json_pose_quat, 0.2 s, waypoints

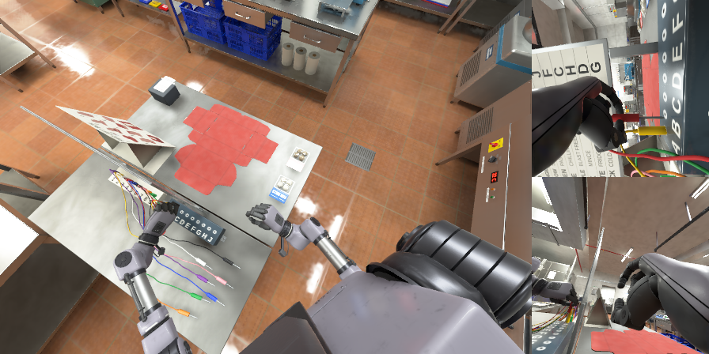R 333 -35 175, 73 63 -28, 44 -10 89, 8, tips 15 30 108, 22 63 109, 5 43 74, -11 40 66, -27 38 60. L 573 214 131, 88 -21 -42, 7 95 -32, 1, tips 13 -34 108, 22 -55 109, 5 -45 62, -12 -44 56, -28 -40 51. Base. Head -34 69. Camera 206 -32 861, 30 -20 -93, -57 -82 0
{"right": {"position": [0.333, -0.035, 0.175], "rotation": [0.143, 0.463, 0.654, 0.581], "gripper": 0.008, "thumb": [0.015, 0.030, 0.108], "index": [0.022, 0.063, 0.109], "middle": [0.005, 0.043, 0.074], "ring": [-0.011, 0.040, 0.066], "little": [-0.027, 0.038, 0.060]}, "left": {"position": [0.573, 0.214, 0.131], "rotation": [0.517, -0.053, 0.840, -0.157], "gripper": 0.001, "thumb": [0.013, -0.034, 0.108], "index": [0.022, -0.055, 0.109], "middle": [0.005, -0.045, 0.062], "ring": [-0.012, -0.044, 0.056], "little": [-0.028, -0.040, 0.051]}, "base": [0.000, 0.000, 0.000], "head": [-0.601, 1.201]}

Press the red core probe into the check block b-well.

{"right": {"position": [0.333, -0.034, 0.175], "ring": [-0.012, 0.041, 0.066], "little": [-0.027, 0.038, 0.059]}, "left": {"position": [0.573, 0.214, 0.129], "gripper": 0.000, "thumb": [0.017, -0.046, 0.103], "index": [0.021, -0.045, 0.103], "little": [-0.028, -0.041, 0.050]}}
